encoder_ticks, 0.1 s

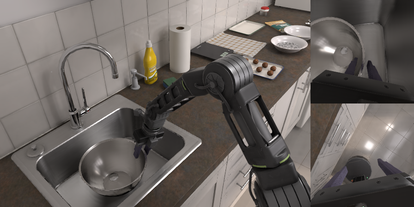R joints -86 14 -82 105 -6 75 6, 434 -197 1068, 0 0 -100, 0 -100 0, 110. L joints 1 28 -44 105 -12 25 0, 450 557 838, 14 29 -95, 49 -85 -19, 36. Torso joints 531. Camera -313 489 1645, 81 0 -59, -4 -100 -5
1067,2210,1112,3243,1979,2897,2113,110,2059,2364,1551,3240,1913,2328,2052,36,531

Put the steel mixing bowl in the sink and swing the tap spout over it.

1067,2210,1112,3242,1979,2897,2113,110,2059,2364,1551,3240,1912,2327,2053,37,531
